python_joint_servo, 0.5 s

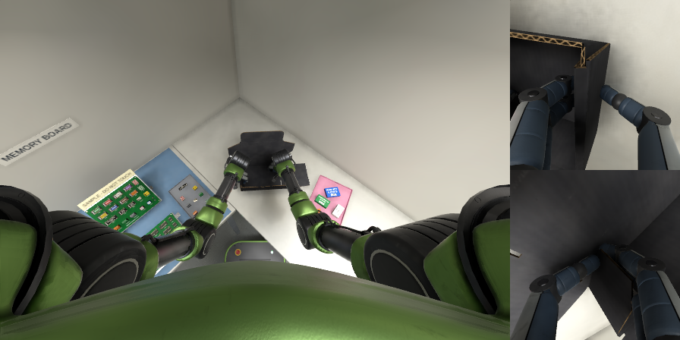R joints -13 10 71 -16 -84 -39, 563 -110 17, 40 29 -87, 44 77 46, 0, tips 0 -3 141, 12 14 148, -12 9 147. L joints -21 7 80 -24 -95 -64, 487 76 38, 7 -26 -96, -6 96 -26, 12, tips 0 13 142, 12 -16 146, -12 -16 146. Torso joints 812. Base. Head 0 63. Camera 95 -1 938, 45 0 -89, 0 -100 0
right.servo_j([-0.233, 0.177, 1.246, -0.275, -1.469, -0.675])
right.gripper.move(0.000)
right.move_thumb(0.000, -0.003, 0.141)
right.move_index(0.012, 0.014, 0.148)
right.move_middle(-0.012, 0.009, 0.147)
left.servo_j([-0.375, 0.123, 1.397, -0.412, -1.662, -1.115])
left.gripper.move(0.012)
left.move_thumb(0.000, 0.013, 0.142)
left.move_index(0.012, -0.016, 0.146)
left.move_middle(-0.012, -0.016, 0.146)
torso.move(0.812)
base.move(0.000, 0.000, 0.000)
head.move(-0.001, 1.099)

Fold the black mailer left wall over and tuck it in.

right.servo_j([-0.239, 0.183, 1.210, -0.285, -1.455, -0.663])
right.move_thumb(0.000, 0.003, 0.139)
right.move_index(0.012, -0.003, 0.141)
right.move_middle(-0.012, -0.003, 0.142)
left.servo_j([-0.435, 0.166, 1.322, -0.514, -1.718, -1.061])
left.gripper.move(0.000)
left.move_thumb(0.000, -0.001, 0.136)
left.move_index(0.012, 0.000, 0.139)
left.move_middle(-0.012, 0.001, 0.139)
head.move(0.002, 1.099)
